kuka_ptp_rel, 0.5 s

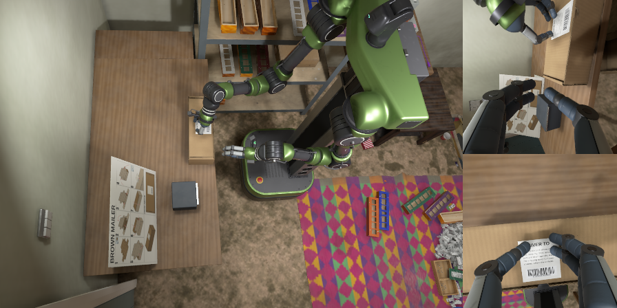R joints -21 16 99 27 -86 113, 581 0 909, 27 -7 -96, -5 -100 6, 29, tips 0 -23 145, 12 23 146, -12 23 147. L joints -1 -25 139 9 -87 -8, 465 166 974, 90 -22 -37, -37 2 -93, 14, tips 0 16 145, 12 -15 146, -12 -15 146. Torso joints 628. Base. Camera 670 624 2367, -15 -30 -94, -99 9 13

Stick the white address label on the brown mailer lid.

R: PTP_REL {A1 -0.04, A2 0.41, A3 1.33, A4 -0.07, A5 -1.51, A6 0.80}
R: GRIP(30.1)
L: PTP_REL {A1 -0.03, A2 -0.13, A3 0.12, A4 -0.02, A5 0.06, A6 0.02}
L: GRIP(14.0)
